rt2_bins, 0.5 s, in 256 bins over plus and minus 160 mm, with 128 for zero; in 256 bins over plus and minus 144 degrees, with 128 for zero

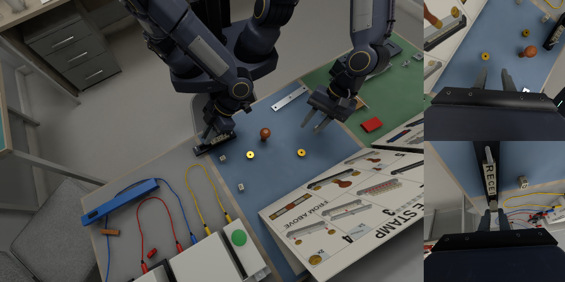R 443 -128 70, 27 -58 -77, 95 29 12, 17. L 496 199 98, 24 -40 -88, -72 -69 11, 32. Camera 734 -87 705, -40 -3 -92, 18 98 -12

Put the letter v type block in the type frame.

0 128 127 117 128 128 127 232 128 128 128 128 128 128 181
